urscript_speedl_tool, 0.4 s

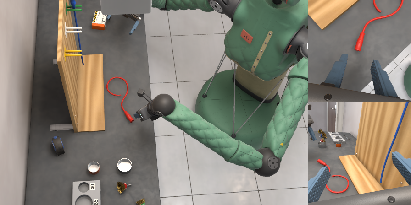R -89 1581 1336, -39 7 -92, -86 -38 34, 110. L 14 1679 939, -40 86 31, 75 12 65, 42. Camera 1807, 4 86 51, 100 -4 0

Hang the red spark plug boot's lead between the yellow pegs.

speedl(in_tool([-0.001, 0.000, 0.001, 0.00, 0.00, 0.00]), a=5) # right
rq_move(0) # right
speedl(in_tool([0.049, -0.011, 0.135, -0.19, -0.33, 0.16]), a=5) # left
rq_move(158) # left
